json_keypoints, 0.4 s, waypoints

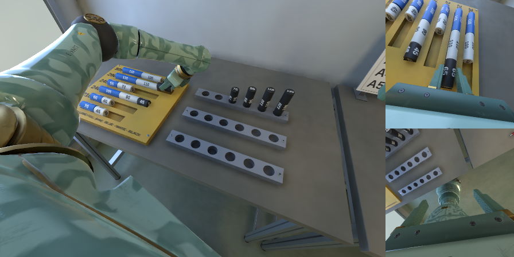R 399 -100 354, 0 0 -100, 0 -100 0, 110. L 516 484 48, -18 69 -71, 97 25 0, 29. Base. Head 38 52. Camera 143 46 471, 49 38 -79, 61 -79 0
{"right": {"points": [399.2, -99.9, 474.4, 399.0, -34.9, 354.4, 399.1, -164.9, 354.4]}, "left": {"points": [536.8, 401.3, 132.5, 539.2, 489.7, 47.8, 491.9, 477.5, 47.9]}, "base": [0.0, 0.0, 0.000], "head": [0.661, 0.906]}

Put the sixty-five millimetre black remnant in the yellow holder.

{"right": {"points": [399.1, -100.0, 474.4, 399.0, -35.0, 354.4, 399.0, -165.0, 354.4]}, "left": {"points": [536.6, 400.9, 118.7, 525.2, 485.7, 33.9, 505.8, 480.7, 33.9]}, "base": [-0.1, 0.0, 0.000], "head": [0.660, 0.906]}
